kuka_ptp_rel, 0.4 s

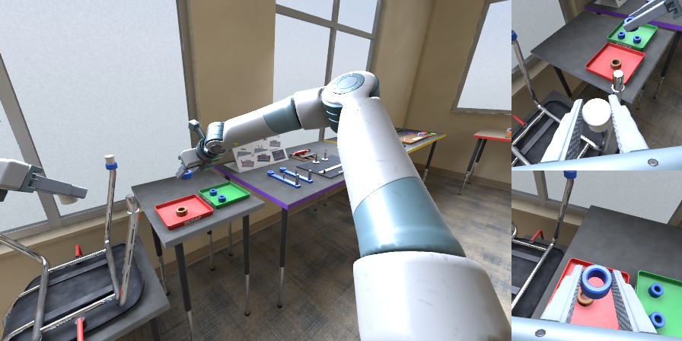R joints -41 136 30 94 -101 26 55, 814 -404 192, 79 4 -61, 5 -100 0, 42. L joints 83 11 -45 84 -111 80 5, 754 -86 248, 43 -65 -62, -84 -55 0, 36. Torso joints 453. Base. Camera 121 -67 478, 66 -66 -36, -71 -71 0

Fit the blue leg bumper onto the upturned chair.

R: PTP_REL {A1 0.37, A2 1.63, A3 8.25, A4 3.93, A5 4.03, A6 4.25, A7 -4.22}
R: GRIP(31.9)
L: PTP_REL {A1 0.06, A2 -0.02, A3 0.01, A4 -0.07, A5 0.03, A6 0.02, A7 -0.02}
L: GRIP(0.0)
